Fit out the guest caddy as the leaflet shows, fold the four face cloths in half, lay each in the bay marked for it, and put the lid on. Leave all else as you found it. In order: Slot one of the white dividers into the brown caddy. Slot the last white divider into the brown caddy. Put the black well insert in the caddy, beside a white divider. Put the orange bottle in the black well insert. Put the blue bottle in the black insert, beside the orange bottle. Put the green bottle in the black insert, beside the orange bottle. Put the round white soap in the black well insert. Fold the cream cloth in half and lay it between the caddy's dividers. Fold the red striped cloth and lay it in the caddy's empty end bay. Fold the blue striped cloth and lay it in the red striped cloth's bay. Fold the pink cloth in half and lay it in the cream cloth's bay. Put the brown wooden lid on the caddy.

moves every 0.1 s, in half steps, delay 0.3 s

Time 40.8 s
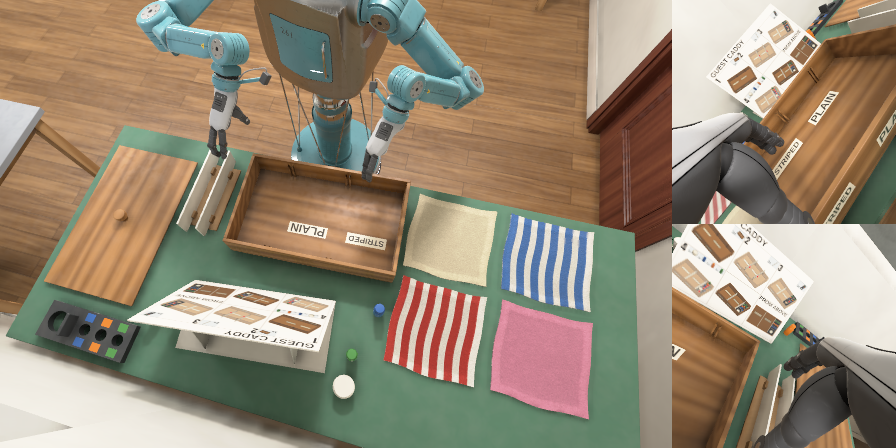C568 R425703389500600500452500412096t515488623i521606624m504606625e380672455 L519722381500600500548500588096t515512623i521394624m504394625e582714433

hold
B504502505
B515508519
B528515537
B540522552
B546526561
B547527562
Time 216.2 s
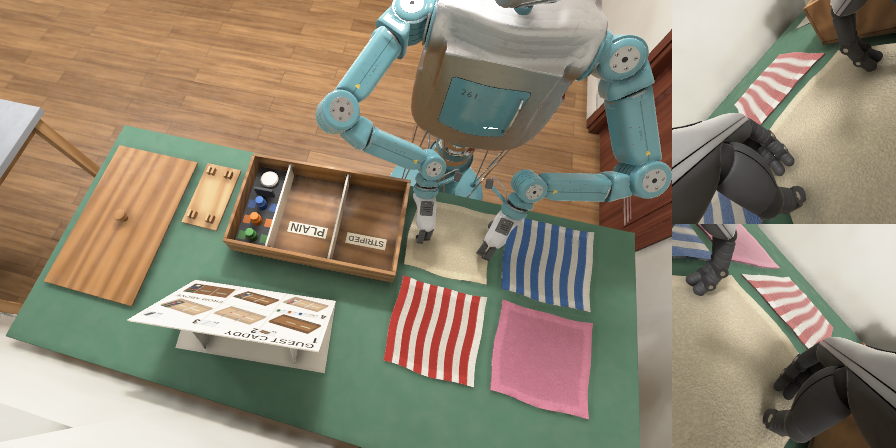C568 R554762344500600497489497401022t515530623i521567625m504568625e493684391 L598762331499600497544503590025t515472624i521430626m504432625e683715359

Rt500503500i500497500m500497500 Lm500505499
Rt500501500i500498500 Lt501494498
Rt499498501i500500501m500499500 Lt500499500i500504499m500502500
R499506503t499496502m500499501 L501506502t499503502i500501500m500500501
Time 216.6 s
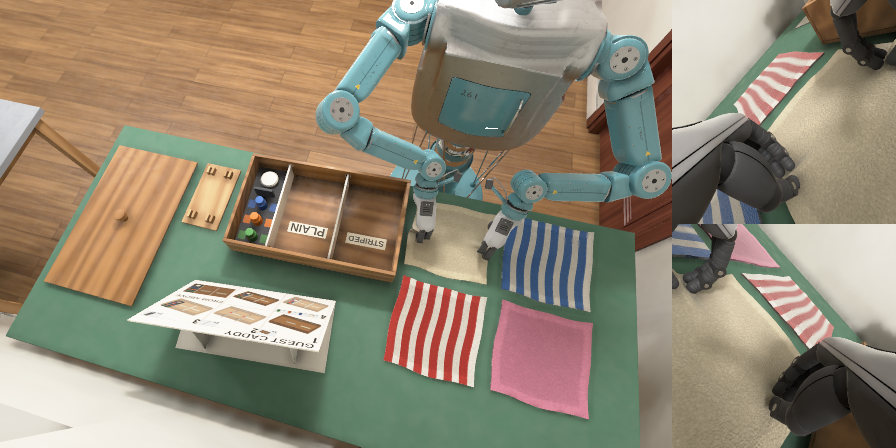C568 R554763344500600498489498401004t517543620i521559623m504563623e493684391 L598763331499600497544503590006t516459621i520438624m504436624e683715359

Rt499495502i500502501m500500501 Lt499504502
Rt499494502 Lt499505502i500499501
Rt499495502 L501508502t499505502
Rt499495502 Lt499505502
Rt499494502i500503501 Lt499507502
R501506502i500504502m500501501 L502506503m500499501
Rt500501500i501500500m500499500 Lt500501500i500501500
Rt500507498i500495499m500497499 Lt501494498i500504499m500502500
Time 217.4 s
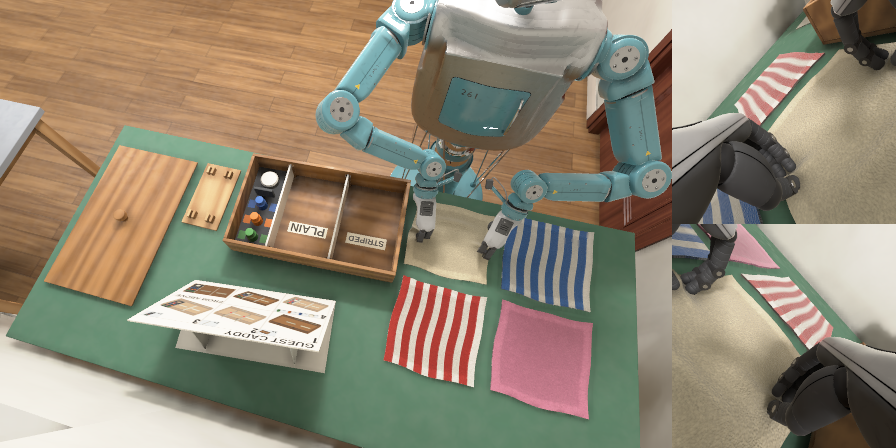C568 R554763344500600497489497401006t516539623i521559624m504562625e493684391 L598763331498600497544504590005t516459622i521439624m504438624e683715359

Rt501510497i500494498m500496499 Lt501489497i500507498m500503499
Rt502516493i499489496m500494497 L501506502t502483493i500512496m500506498
R499504503t502521490i499485494m500491497 Lt502480491i499515494m500508497
Lt502480491i499516494m500508497
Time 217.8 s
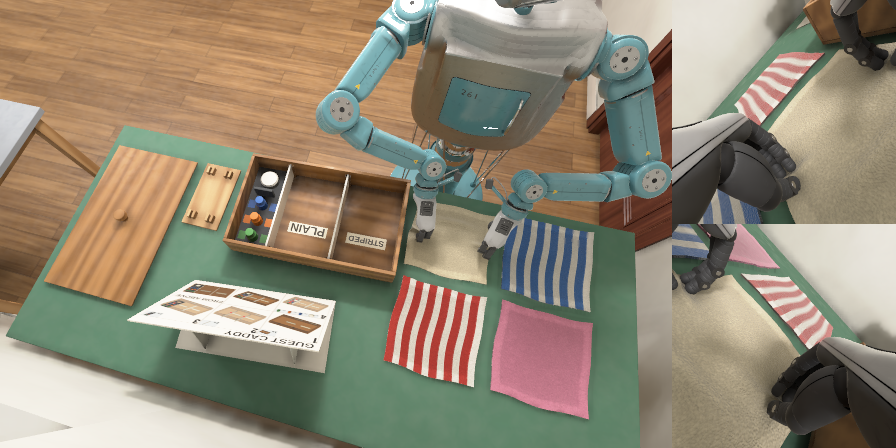C568 R554763344500600497489497401005t516541622i521559624m504561624e493684391 L598763331499600497544504590005t516459622i521439624m504438625e683715359

R498506501 Lt502481491
Rt503520491i500484494m501494498
Lt503480490i500517493m501508497
L503508501
R501506502t502521490i499483493m500493497
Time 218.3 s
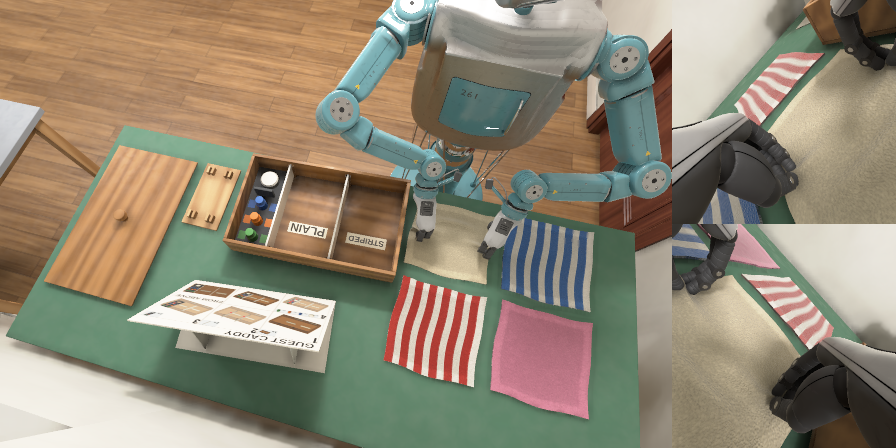C568 R554763344500600497489497401000t516544621i520558624m504557623e493684391 L598763331498600497544504590001t516455622i521440624m504440624e683715359

hold
R501506502
Lm500508497
Rm501493497
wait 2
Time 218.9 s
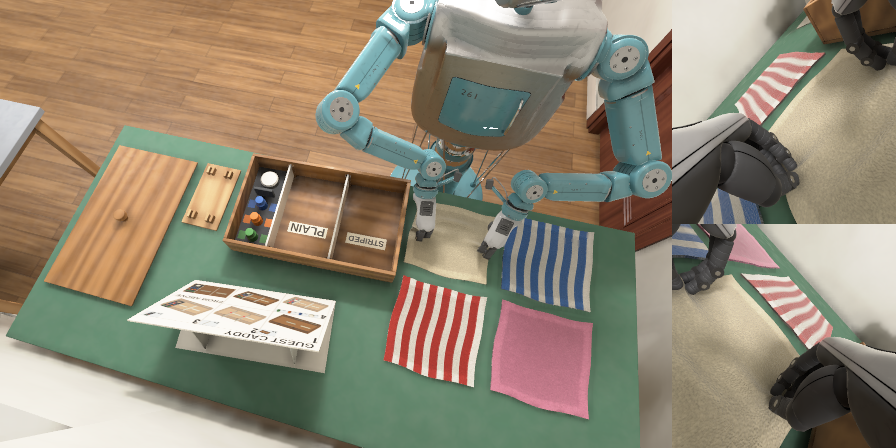C568 R554763344500600497489497401000t517544622i522558625m504556624e493684391 L598763331499600497544504590000t517456622i522440624m505440624e684715359

R501502502 L500504504
R501498502 L500500504
R501492502 L501494502
R500486500 L501488502
R500484500t502521490 L500484500
R502482499 L499482498m500509497
R502482499 L499482498
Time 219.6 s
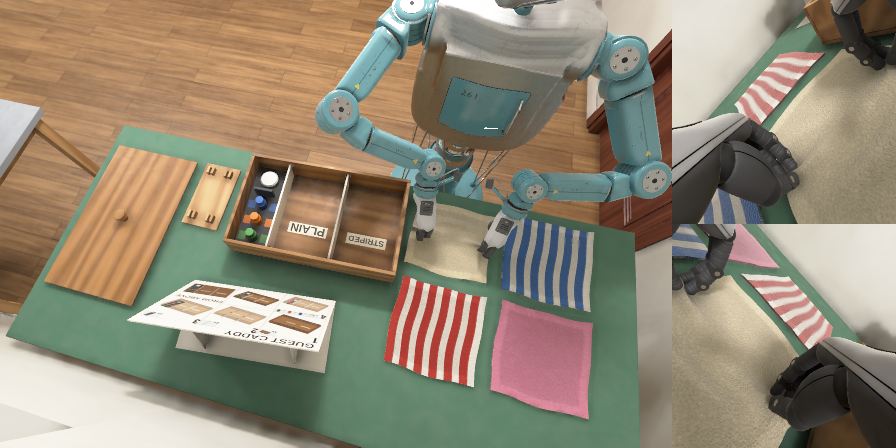C568 R554762345500600498489498401000t517544622i522558625m505556623e493684391 L598762332499600497544503590000t517456622i522441624m505440625e684715359

R499480498t502521489i498483493 L500480500
R497476499 L500476500t501479490i497517494
R500470500 L500470500
R500466500m500493497e496472498 L499466498i498517493m500507496
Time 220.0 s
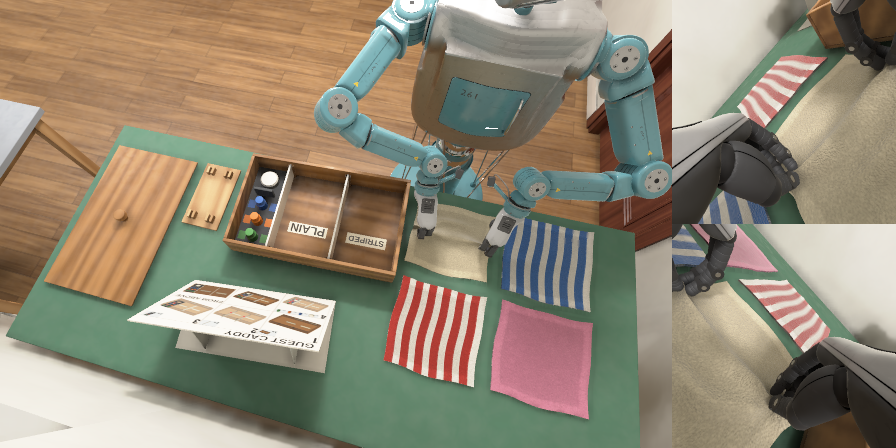C568 R554758345500600498489498401000t517545622i522558625m505556624e492682391 L598759331499600497544503590000t518456622i523441624m504442625e683713358

R500466500 L499466498t502478489i500518492m500507496
R500466500 L500466500
R500468500t502522489 L500466500m501507497
R500474500 L500472500i497518493
